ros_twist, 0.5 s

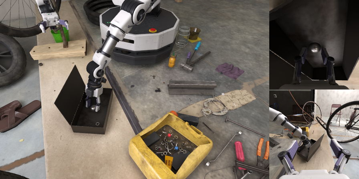R 552 -226 354, 63 78 -7, 78 -62 7, 96. L 682 -5 22, 26 -9 -96, 7 99 -7, 47. Camera 1151 399 713, -68 -25 -69, -36 93 2

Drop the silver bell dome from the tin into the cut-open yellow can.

right_twist: {linear: {x: 0.000, y: 0.000, z: 0.000}, angular: {x: 0.00, y: 0.00, z: 0.00}}
right_gripper: {position: 0.096}
left_twist: {linear: {x: -0.009, y: 0.004, z: -0.015}, angular: {x: -0.08, y: 0.09, z: 0.19}}
left_gripper: {position: 0.047}
